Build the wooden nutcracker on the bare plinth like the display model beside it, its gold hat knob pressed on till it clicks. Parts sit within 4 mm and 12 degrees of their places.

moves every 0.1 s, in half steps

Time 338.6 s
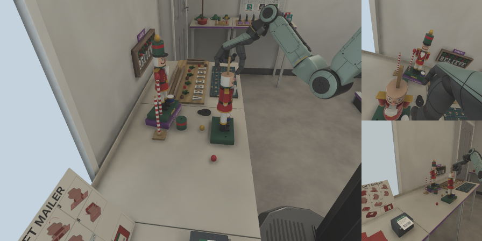C537 R549610485488597477410499543043t520513646i520597644m508553590r487548580e621592420

R466518534513468495500t500504502i500496499m500500499r500500499
R466520534513468495500t500498502i500501500m500499500r499500500
R468522533514468497500t500500496r500500501
R470522532515466499500t499499496i500502500r500500501
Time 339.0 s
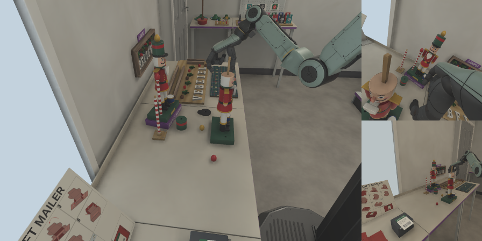C537 R542615493496599485402499519042t520514646i520597643m508552589r486548580e615587429

R471522530515466499500t499501497
R471520527513468499500t500500499
R474518523513468499500
R478516521514466501500
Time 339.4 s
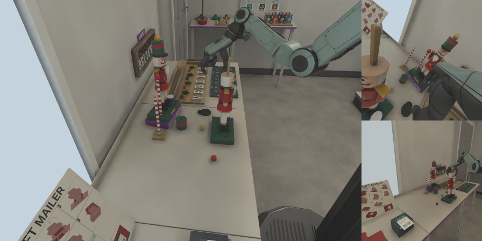C537 R536619499500600495400500492041t520514642i520597643m508552590r487548580e609581437

R481512520513466502500
R483510519511466503500
R484510516512466505500
R487508514512466505500
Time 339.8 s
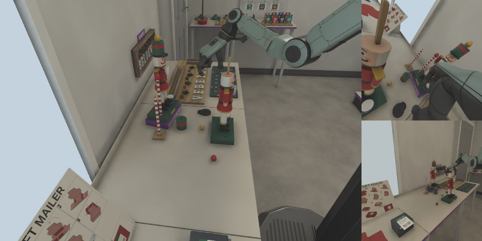C537 R532622504498600504406500466041t520514642i520597643m508552590r487548580e604575444

R489506513512466505500
R491504512512466505500
R493504508510466506500
R497502506508470507500
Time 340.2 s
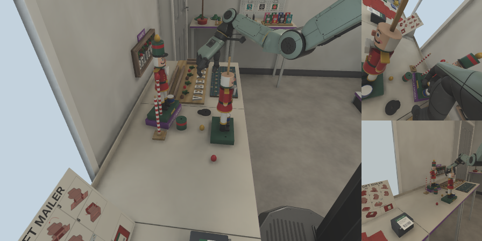C537 R530624507492599511418500442041t520514642i520597643m508552590r487548580e601569449

R497502504507474505500
R500502500505482504500
R500498500504488503500
hold
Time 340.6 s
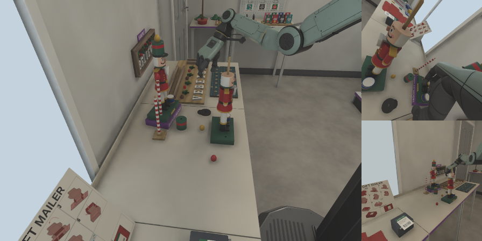C537 R529624507487598514428500431041t520514642i520597643m508552590r487548580e600567451

R500500500500498500500
hold
hold
hold
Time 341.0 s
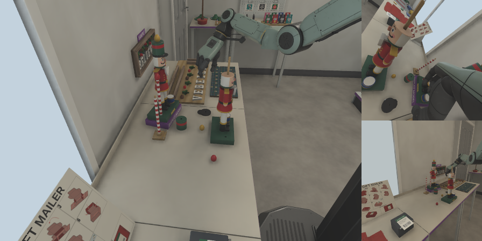C537 R529624508487598514429500430041t520514642i520597643m508552590r487548580e599567451

R500504500
R500514500e500516500
R500526500e502530499
R500534500e501538497
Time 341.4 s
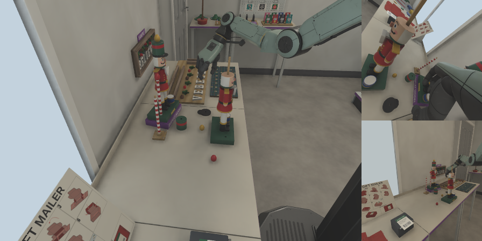C537 R529628508487598514428500430041t520514642i520597643m508552590r487548580e599570451

R500542500e502540499
R500550500e502542499
R500552500e500542500
R500548500e502544499
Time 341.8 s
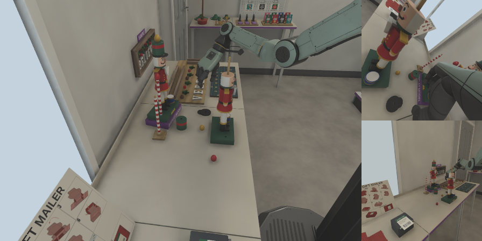C537 R529639508487598513428500430041t520514642i520597643m508552590r487548580e599579451

R500542500e501544497
R500540500e501544497
R500540500e500544500
R499544498e500544500
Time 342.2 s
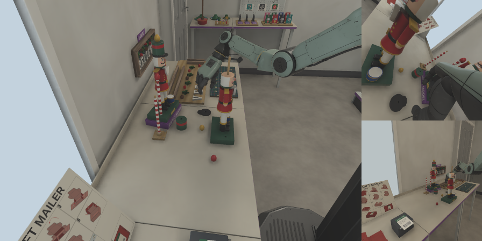C537 R529649508487598514428500430041t520514642i520597643m508552590r487548580e599589451

R499542498e501544497
R500542500e502542499
R500542500e500542500
R500542500e500542500
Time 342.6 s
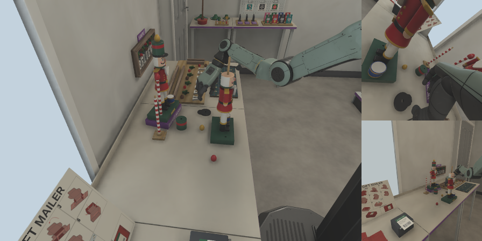C537 R529658507487598513428500430041t520514642i520597643m508552590r487548580e599598451

R500540500e500542500
R500542500e502542499
R500540500e502542499
R500540500e502542499
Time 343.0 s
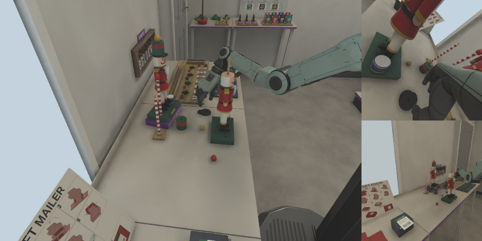C537 R529667507487598514428500430041t520514642i520597643m508552590r487548580e599607451

R500540500e500542500
R500542500e500544500
R500540500e502544499
R500532500e502544499
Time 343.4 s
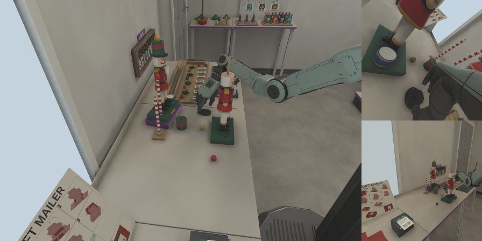C537 R529676508487598514428500430041t520514642i520597643m508552590r487548580e599617451

R500524500e502534499
R502514499e500518500
hold
hold
R499500498
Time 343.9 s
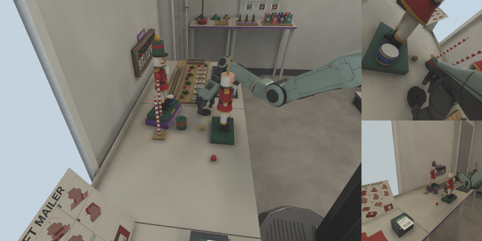C537 R529679507487598514428500430041t520514642i520597643m508552590r487548580e600622451

hold
hold
hold
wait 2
R503504501500496500500
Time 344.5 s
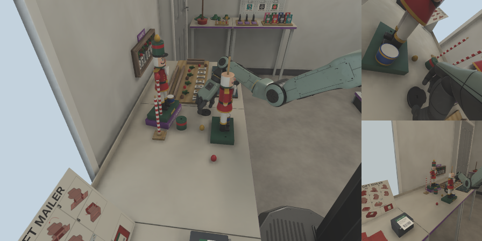C537 R529679507487598513429500430041t520514642i520597643m508552590r487548580e599622451

R505506504500492500500
R505508504501492502500
R504510503501494502500
R501512502500496500500
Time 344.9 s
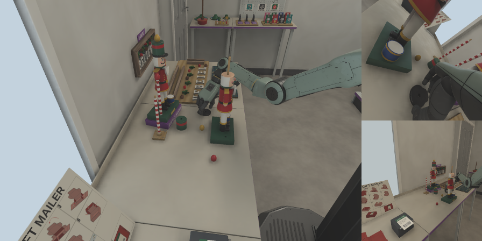C537 R530681508485598513433500426041t520514642i520597643m508552590r487548580e599620453

R499510503
hold
R500504500
hold
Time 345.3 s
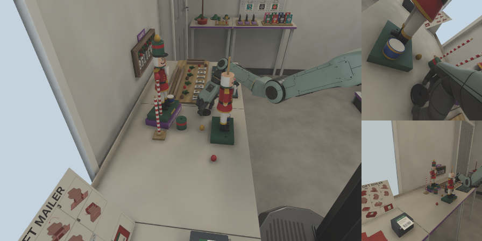C537 R530682508486598513433500426041t520514642i520597643m508552590r487548580e599619454

hold
hold
R500506500t500504494i500497494
R498510501t501505492i501495492
R498512501t501505492i501496492
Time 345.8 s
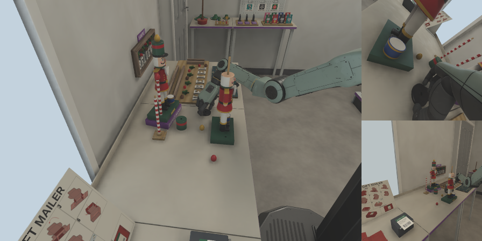C537 R530683509486598513433500426035t520518637i520594637m508552590r487548580e599619454

R498512501t502504492i502496493
Rt500502497i500499499
Rt500502502i500496501m500500499r500500499
R500502500i500495502m500500497r500500497
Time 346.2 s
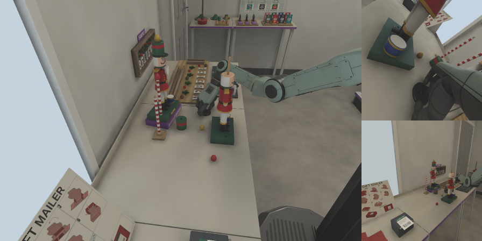C537 R530684509485598513433500426033t521521632i521593634m508552589r487548580e598618454

R500502500t500504500i501494499m500500496r500500496
R500496500i501495498r500500496
R498486501m500500497r500501497
R500476500
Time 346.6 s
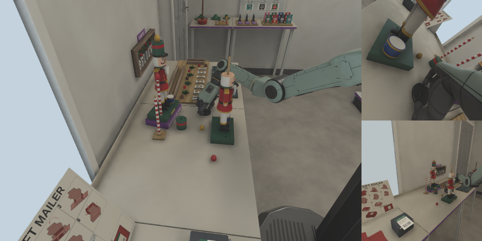C537 R529683509486598513433500426032t521520633i521591633m508552585r487549575e598619454

R502472499
R502472499501502502500t501506499i501495499m500501498r500500498
R499470498504504503500
R498468496504504503500t501507498i501494498m500501497r500501497
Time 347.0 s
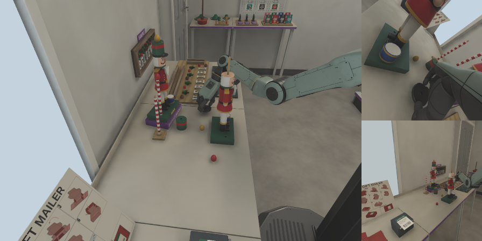C537 R530677509485598515432500427032t521520633i522591633m508553582r487549573e600621452

R500464496502504504500
R501460493502504504500t501509498i501492497m500500497r500501498
R498456492505504504500
R497452490505504504500t501510498i501491497m500500497r500501498
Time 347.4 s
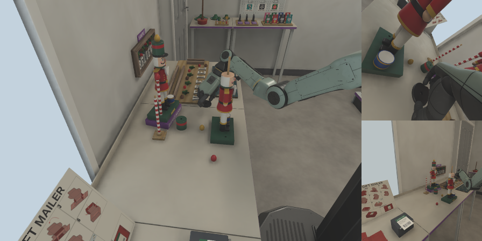C537 R529668507483597518429500429032t521521633i522591633m508553579r486551570e601624450

R496450489503506505500
R495442487505506504500
R496438484505506504500i501490498m500501499r500500498
R496434480505508504500
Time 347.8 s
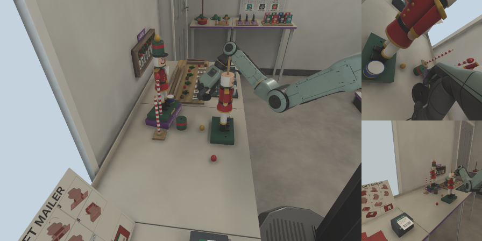C537 R528655505480595522426500433033t521521633i521591633m508554577r486551568e602626447

R494428476506508506500
R489420472506508506500
R486416467506510506500
R483412461507512505500
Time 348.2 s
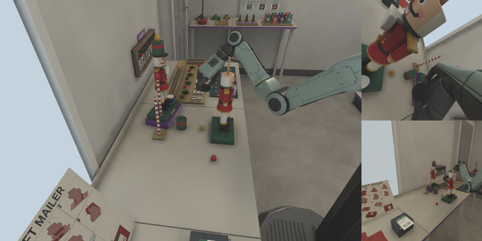C537 R526637499477593529422500438033t521521633i521591633m508554576r486551567e600628444

R480410456507512505500
R475412450507514505500
R472416445507516505500
R465426437507516505500
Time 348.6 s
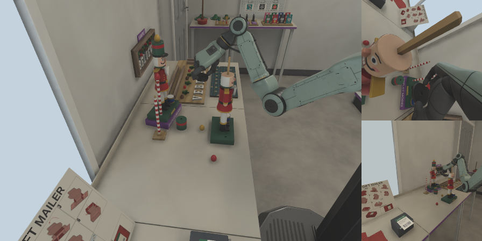C537 R521618488478590537415501447033t521521633i521591633m508554576r486551567e594626442

R459436429507518505500
R453458423506522503500
R450482418505524504500
R449510416504524503500
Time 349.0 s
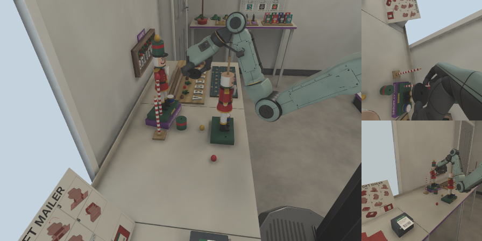C537 R511608472482588545408500462033t521521633i521591633m508554576r486551567e585627432

R449534419503524501500
R452552421500522500500
R458562427497520499500
R463570432496520500500
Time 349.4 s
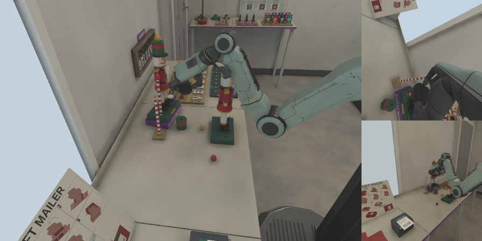C537 R500618455490588547402500479033t521521633i521591633m508554576r486551567e582633415

R466574434496518500500
R470578437496516500500
R471578438496516500500
R474578437494516501500
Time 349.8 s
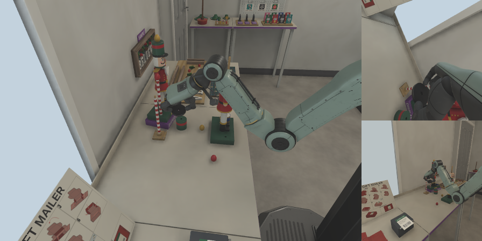C537 R493635441497589545400500493033t521521633i521591633m508554576r486551567e587638403

R478578435491516500500
R481576435491516500500
R482576434489516501500
R485576431489516501500
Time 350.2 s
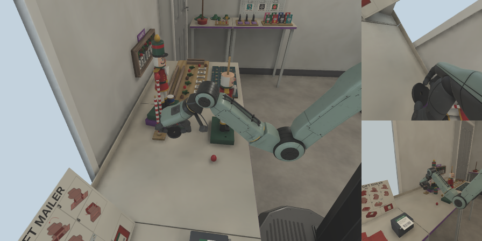C537 R489653426503592538400500506033t521521633i521591633m508554576r486551567e591642395

R487574430488516502500
R489570431486516503500
R492570431486518503500
R496568443484518504500
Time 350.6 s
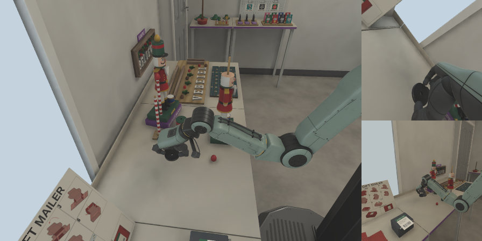C537 R486669410506596528402500519033t521521633i521591633m508554576r486551567e594643389

R499564457484516504500
R500550475489512504500
R501534490492508502500
R501516497
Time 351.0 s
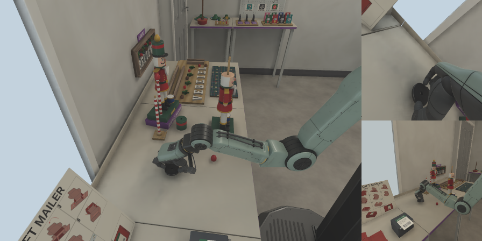C537 R486680403506598519404500529033t521521633i521591633m508554576r486551567e596645388

R500504500498500501500
hold
hold
R500504500498500501500
